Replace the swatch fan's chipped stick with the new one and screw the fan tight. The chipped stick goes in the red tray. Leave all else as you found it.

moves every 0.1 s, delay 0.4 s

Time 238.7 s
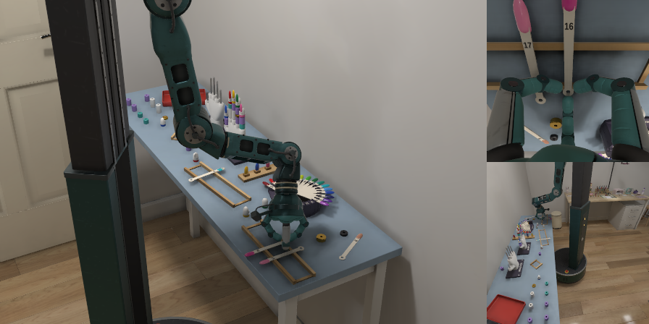C530 R526768606500600500501500600019t500483636i515509636m485509636e467682612

hold
R500501500
hold
hold
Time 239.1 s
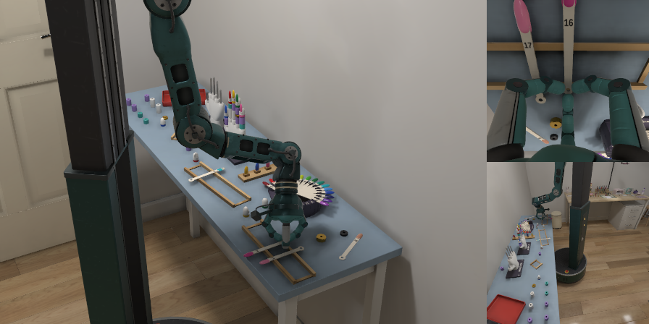C530 R526768606500600500501500600013t500486637i513508637m488507637e467682612

R500493500
R500485500
R500474500
R500466503500497500500
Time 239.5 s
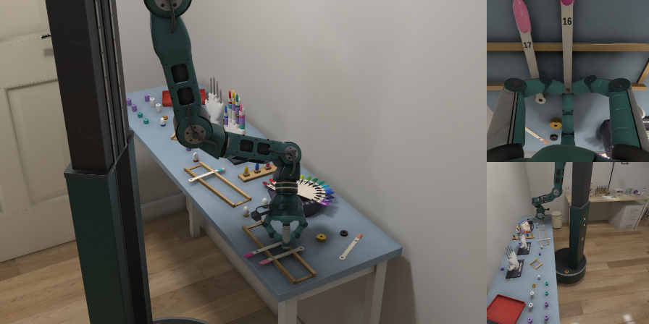C530 R526768606500600500501500600012t500485636i513508636m488507636e467682612

R502466515500485500500
R505471528500473500500
R506483539500462500500
R507494545500456500500
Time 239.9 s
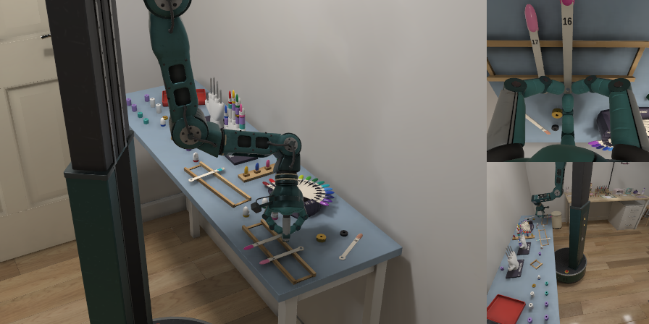C530 R526759606500600500501500600012t500485636i513507636m488507636e464683612

R507499547500454500500
R508500548501454500500
R508501548501453500500
R508501547501453500500
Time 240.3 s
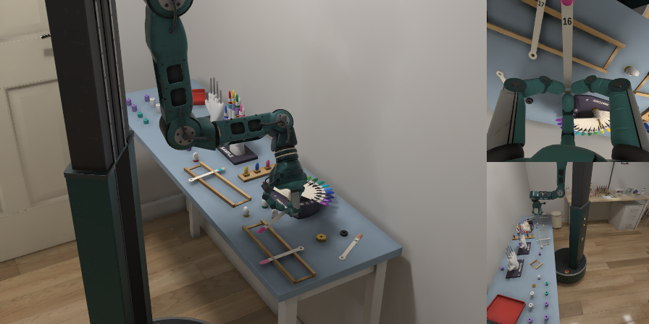C530 R527749620500600500457500590012t500485636i513507636m488507636e459683611

R507500546501455500500
R507501544501458500500
R506503535501466500500
R505504524501477500500
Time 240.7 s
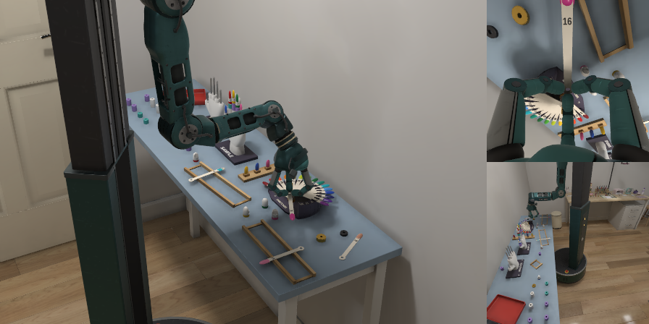C530 R530749640500600499409500541012t500485636i513507636m488507636e459683612

R503503512501488500500m500499500
hold
R500500500
hold
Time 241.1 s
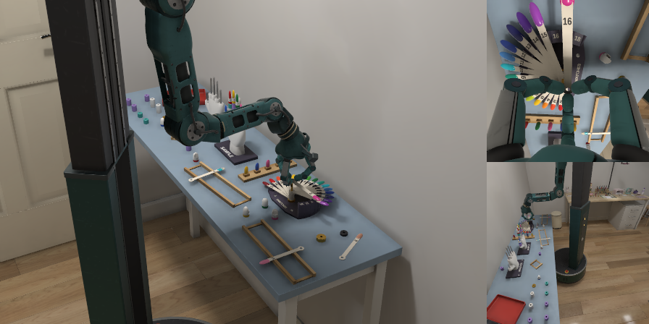C530 R532750657500600499401500487012t500485636i513507636m488507636e463683615

hold
R500503500
R500505500
R500505500t500500501
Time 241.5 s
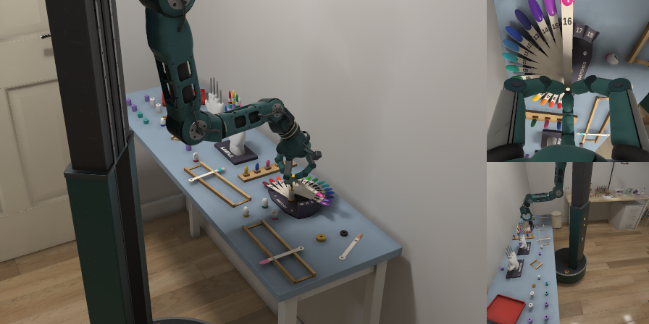C530 R533750659500600499402500480012t500485636i513507636m488507636e464683616

R500506500
R500506501
R500507501t500501500
R500508500t500501499i499499500
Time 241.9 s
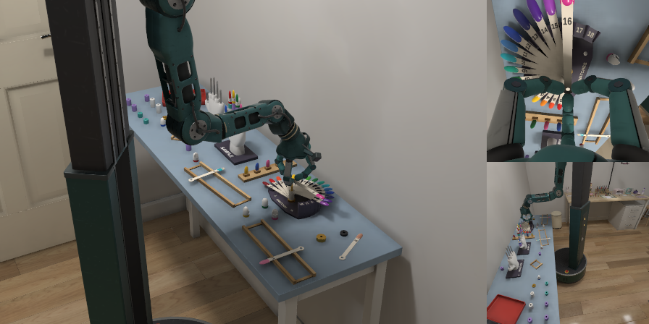C530 R533752659500600500402500480012t500485636i513507636m488507636e464683616

R500509500
R500511500t500505500i497498501m504498501
R499511500i496498501
R499509499
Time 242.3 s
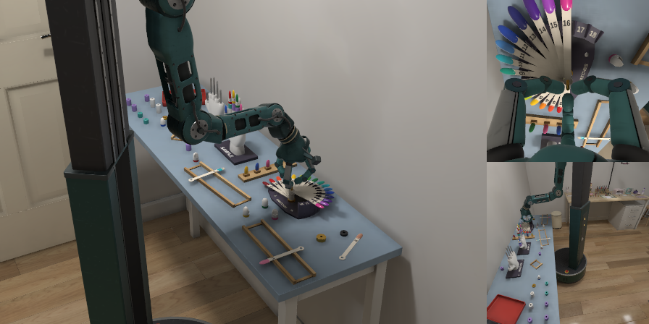C530 R533754659500600500402500480012t500485637i512507636m488507636e465682616

R500506500t500496500i503502500m496502500
Rt500490500i507504500m492505500
Rt500489500i509505500m491505500
Rt500491500i508504500m492505500
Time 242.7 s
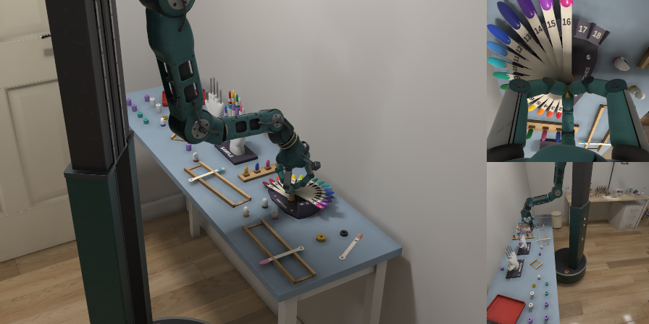C530 R533759659500600500402500480005t500490636i510506637m491505637e465682617

Rt500498500i504502500m497501500
Rt500502500i499500500m501500500
hold
hold
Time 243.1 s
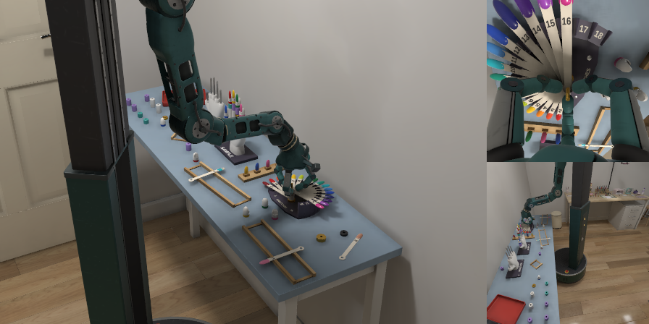C530 R533760659500600500402500480021t500480636i516509636m484509637e466682617

Rt500501500
hold
hold
R500496500
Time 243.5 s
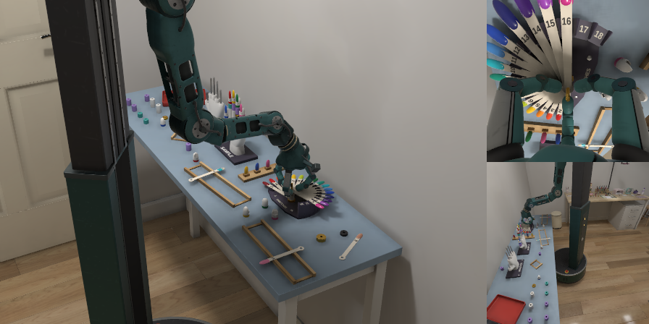C530 R533760659500600500402500480021t500481636i516509636m484509637e466682617

R500490500
R500484500
R500481500
R500482499
R500486497500503500500
R500490484500514500500
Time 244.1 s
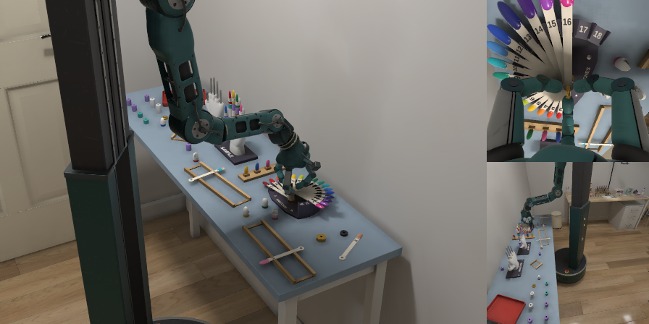C530 R533758659500600500402500480020t500481636i516509636m484509637e465682617

R501494468500527500500
R501498453500539500500
R502499444500547500500
R502500439500552500500
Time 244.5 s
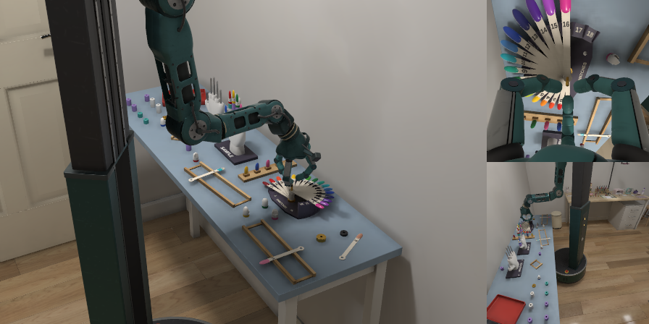C530 R533751658500600500402500482020t500481636i516509636m484509637e464683616

R502500439499553500500
R502501439499553500500
R503502439499552501500
R502509442499548501500
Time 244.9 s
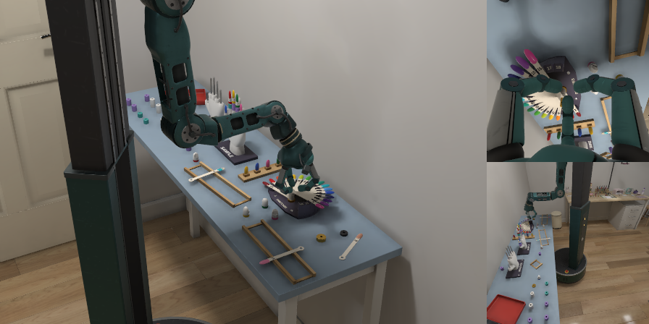C530 R533749643500600501403500526020t500481636i516509636m484509637e461683612

R502518450499542501500
R501527469499527501500
R500530488499511500500
R500520498
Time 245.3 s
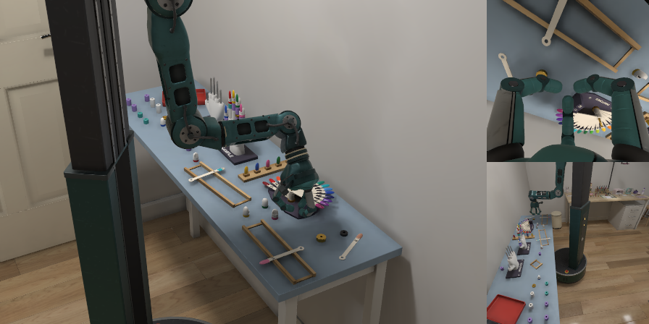C530 R535750614500600501459499591020t500481636i516509636m484509637e464683612

R500507500499500500500
hold
hold
R501505499499501502500
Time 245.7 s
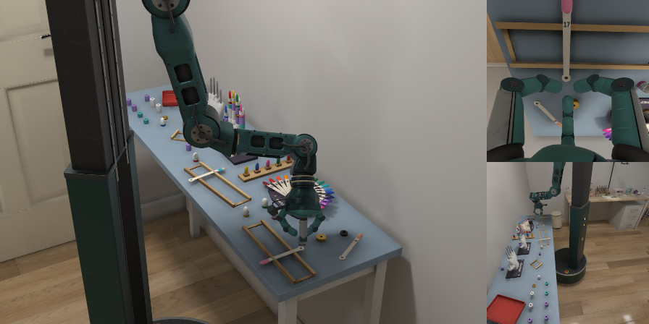C530 R536760599500600501500499600020t500481636i516509636m484509637e473681611

R501511499498502504500
R502512500498501503500
R501510500
R499507500
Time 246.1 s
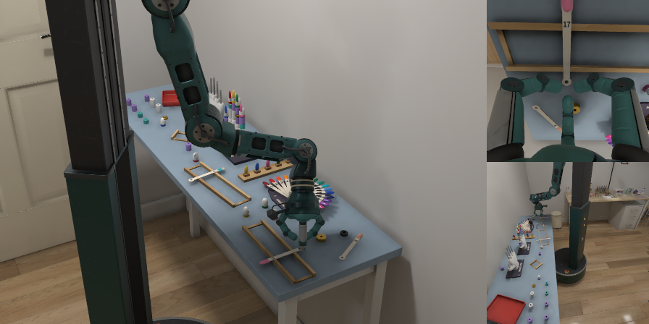C530 R536762599500600500500500600020t500481636i516509636m484509637e474681611

R499504500
R498502499
R497501498
R495500497
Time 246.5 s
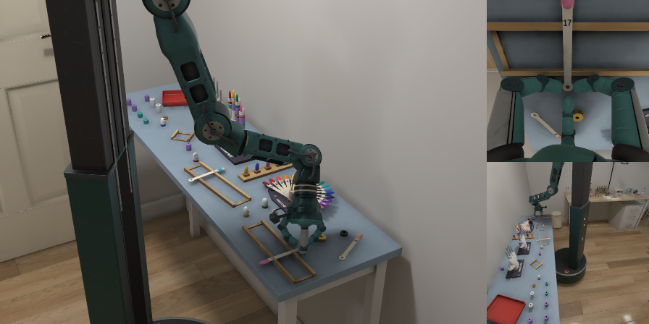C530 R536766599496600498501502600020t500481636i516509636m484509637e479680612

R493500496
R492500496
R493500497
R495500497501500498500
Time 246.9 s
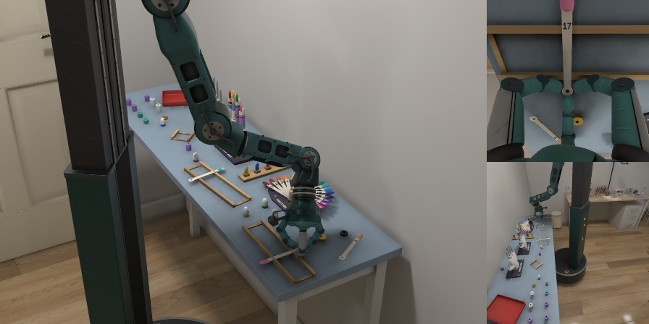C530 R535768598496600498501502600020t500481636i516509636m484509637e479680612

R496501498502500496500
hold
R499500500
hold
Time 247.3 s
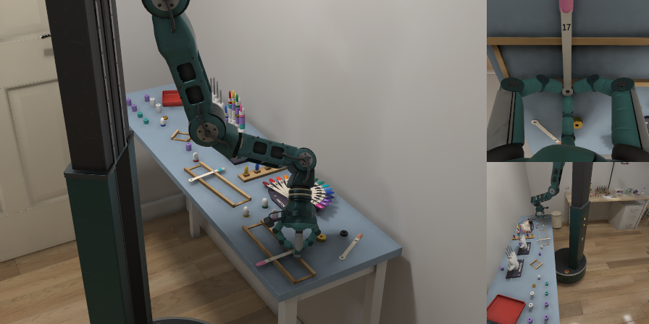C530 R532768597496600498501502600020t500481636i516509636m484509637e476681611

Rt500504500i496498500m504497500
hold
Rt500504500i496498500
Rt500504500i496497500m505497500
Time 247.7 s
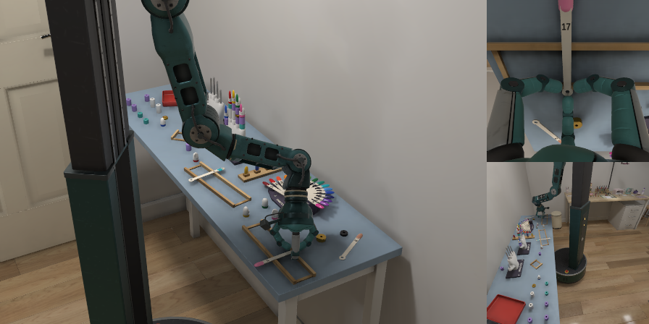C530 R531768596500600500501500600020t500482636i516509636m484509637e472682611

Rt500502500i498499500
Rt500500499i498499499m501499499
hold
hold
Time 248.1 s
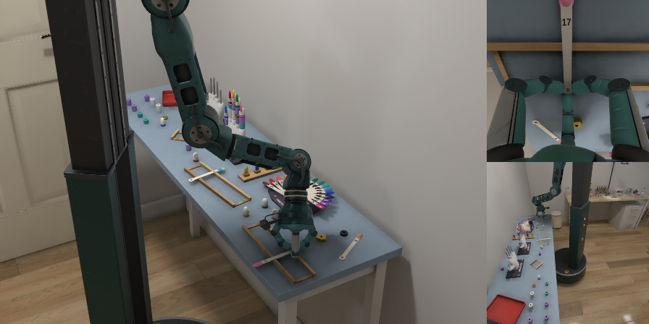C530 R531768596500600500501500600013t500485636i513507637m488507637e472682611

hold
hold
R500494500
R500485500
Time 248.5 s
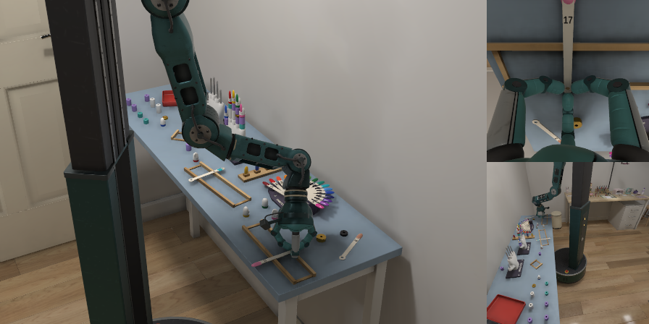C530 R531768596500600500501500600012t500485636i512507637m489506636e472682611

R500471501
R500461505500496500500
R501465524500482500500
R502474545500468500500
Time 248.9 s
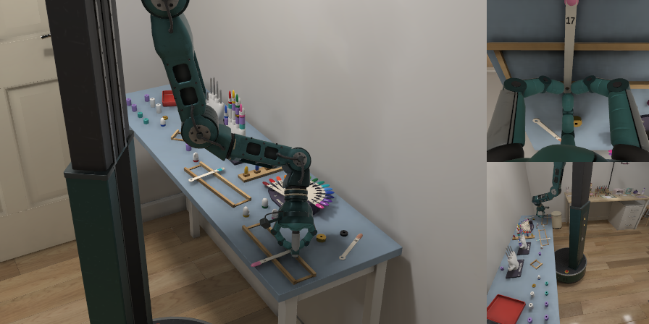C530 R531766596500600500501500600012t500485636i512507637m489506636e472682611

R503486559500457500500
R503496566501452500500
R503500569501450501500
R503501570501449500500
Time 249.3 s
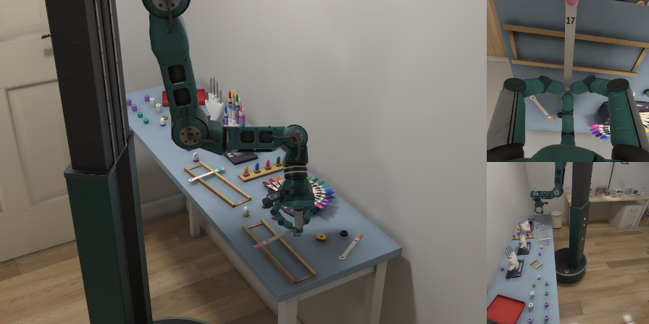C530 R531752603500600500484500599012t500485636i512507637m489506636e465683611

R503501568501450500500
R503501563501454500500
R503502551501464500500
R502504536501474500500
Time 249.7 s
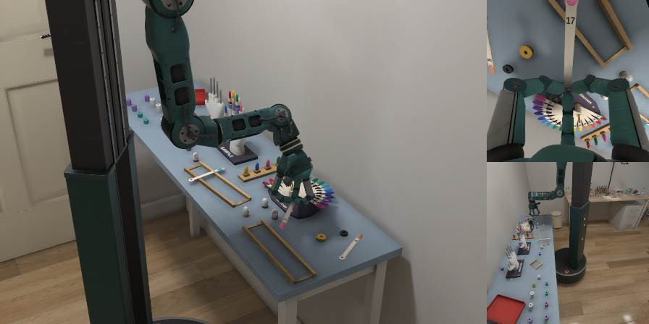C530 R532749632500600499423500564012t500485636i512507637m489506636e461683612

R501504518501486500500
R500502506
hold
R500500499501500500500
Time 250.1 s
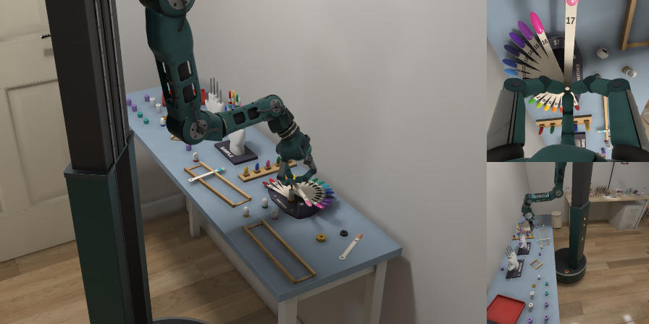C530 R533750656500600499400500509012t500485636i512507637m489506636e464682616

hold
hold
R499502501500498500500
R498504501500496500500
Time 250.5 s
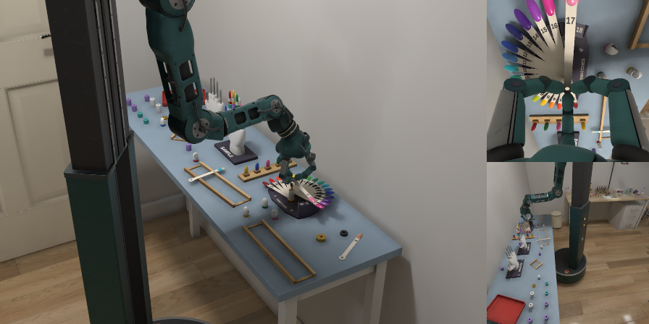C530 R533751659500600500400500501012t500485636i512507637m489506636e465682617

R498506501500496500500
R500506500
R500506500
R501507500
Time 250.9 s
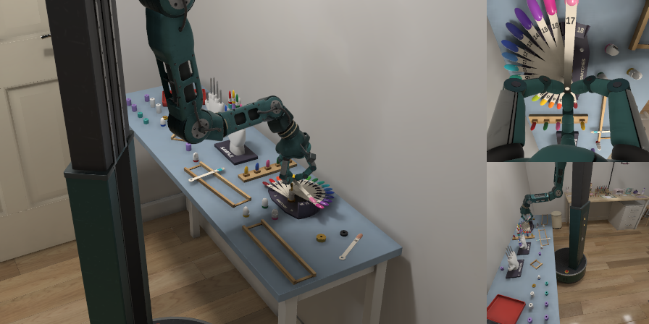C530 R533751659500600500400500499012t500485636i512507637m489506636e465682617

R500508500
R500508500
R500509500
R500511500
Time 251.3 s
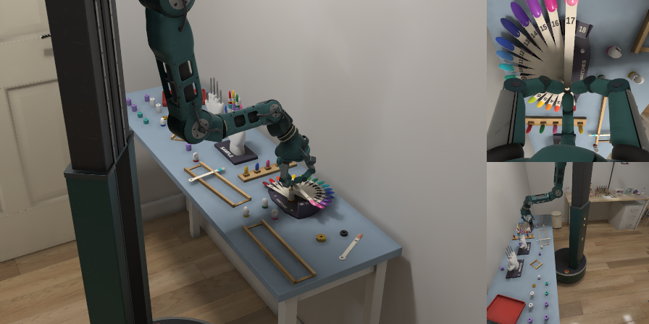C530 R532753659500600500400500496012t500485636i512507637m489506636e465682617

R500509500
R500505500i500499499
hold
Rt500499500i501500500
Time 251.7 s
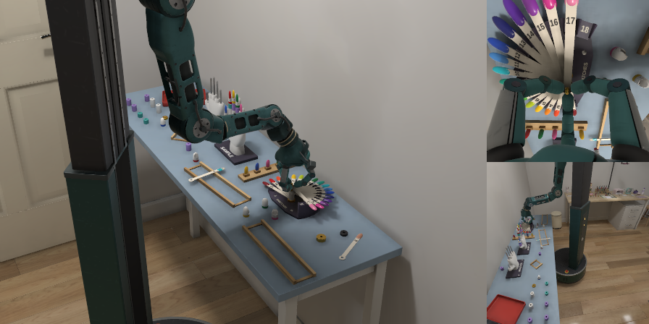C530 R532757659500600500400500496012t500485636i512507637m489506636e466682618

Rt500498500i501501500m499501500
Rt500497500i502501500m498501500
Ri503502500m495503500
hold
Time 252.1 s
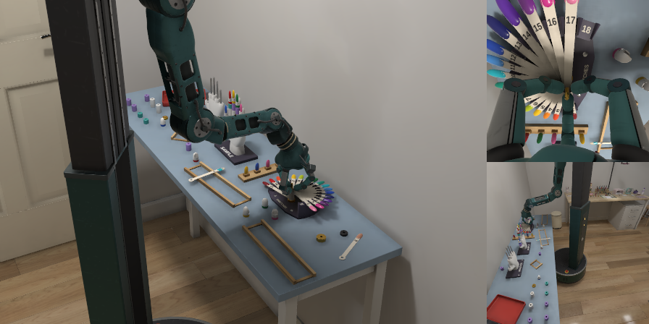C530 R532760659500600500400500496012t500485636i512507636m489506636e466682618

hold
hold
hold
R500496500
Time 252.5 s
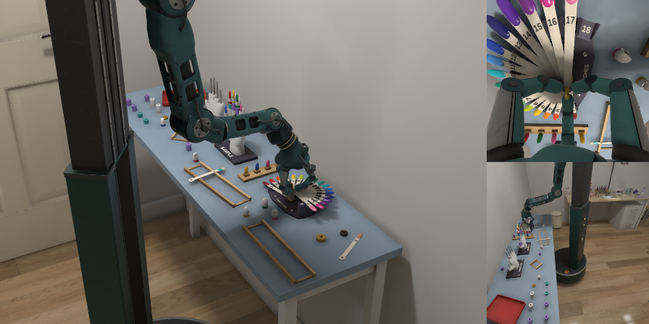C530 R532760659500600500400500496017t500482636i515508636m486508636e466682618

R500491500
R500485500
R500482500
R500483500
R500486499500503501500
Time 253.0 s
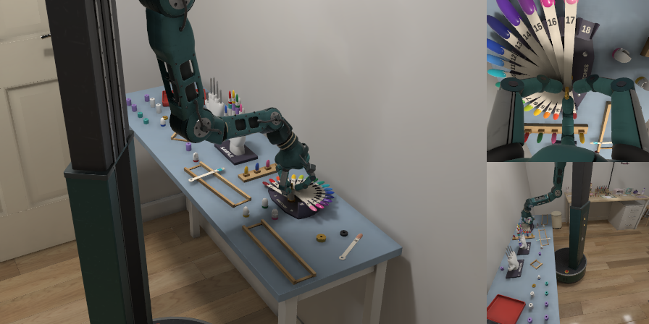C530 R532759659500600500400500496020t500482636i516509636m484509636e466682618

R503491493500518501500
R506494488500534500500
R507497484500544500500
R508499483500549500500
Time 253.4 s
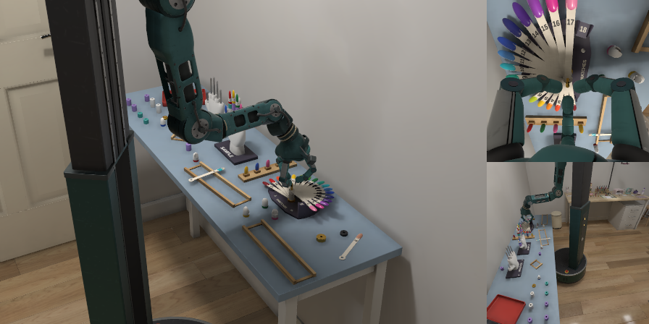C530 R532752659500600500400500496020t500482636i516509636m484509636e465682617

R509500482499551500500
R509500482499551500500
R508500481499551500500
R508500481498551500500
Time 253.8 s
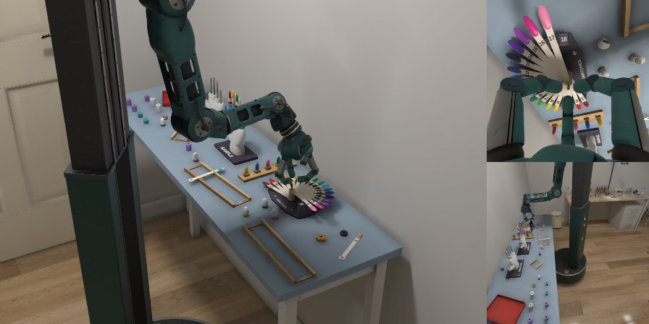C530 R534749654500600501408499539020t500482636i516509636m484509636e468682619

R509500482495551500500
R509500483493550501500
R508500484492547502500
R508500485493544503500
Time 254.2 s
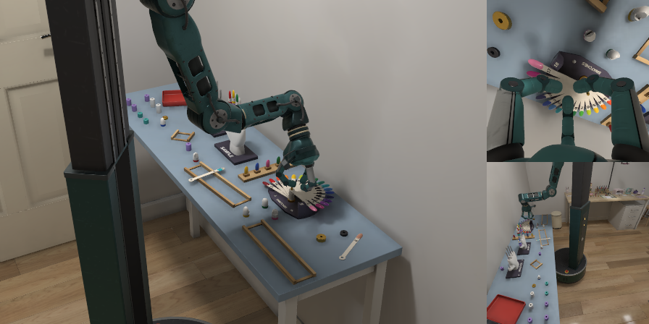C530 R538749646500600500461500592020t500482636i516509636m484509636e478679625

R508499483495545503500
R508499481499548501500
R508500480501550499500
R507500480501551498500
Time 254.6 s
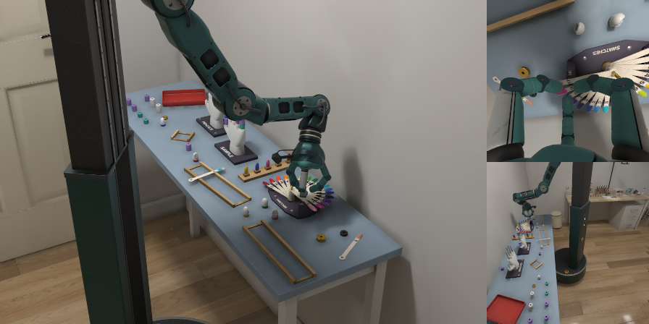C530 R542750639497600492534508594020t500482636i516509636m484509636e495671630

R507500480501551498500
R507500480500551498500
R508500481499551496500
R507500481498551495500
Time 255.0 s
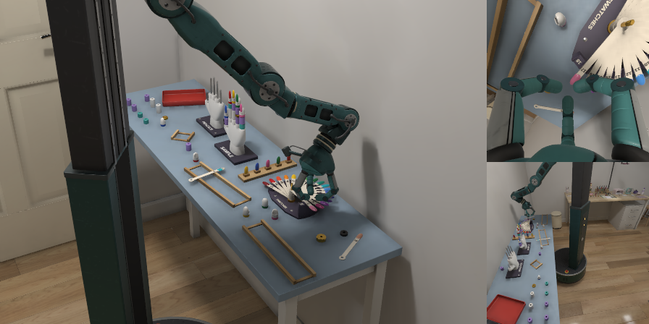C530 R545749632490599493581512557020t500482636i516509636m484509636e512660627

R506500481498551495500
R507500482497550495500
R507500482497551497500
R507500481499551499500
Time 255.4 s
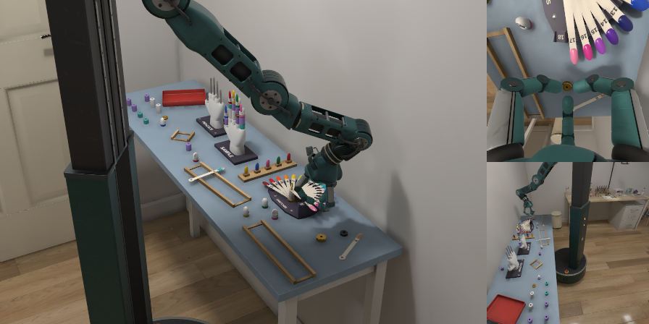C530 R549749623493600501596508475020t500482636i516509636m484509636e512663614

R508501481500551500500
R508501482500551500500
R507500482500551500500
R507500481500551500500
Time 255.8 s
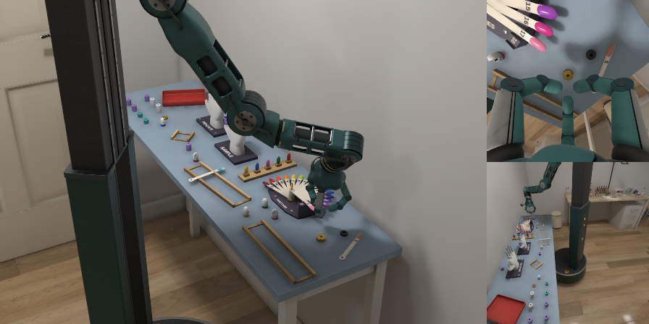C530 R553749615500600500552500414020t500482636i516509636m484509636e499672606

R507500481499550500500
R507500482499550500500
R508501482499551500500
R508504482499551500500
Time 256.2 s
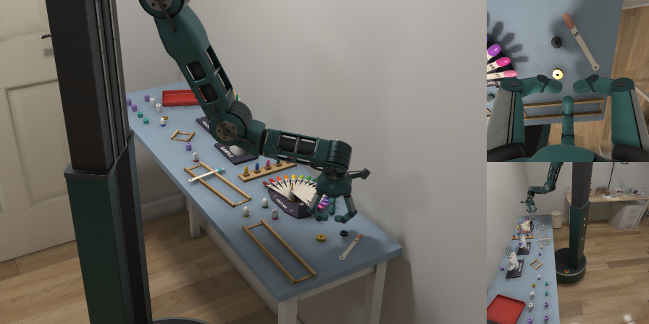C530 R556749607500600500477500403020t500482636i516509636m484509636e490676603

R507512484499547499500
R507524486499540499500
R504532490499527500500
R502533496499511500500
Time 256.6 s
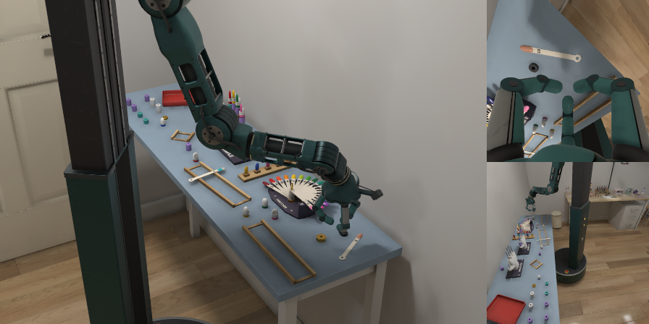C530 R559749600499600500422500438020t500482636i516509636m484509636e482679604

R500524500499502500500
R499510501
R499502500
R499500500
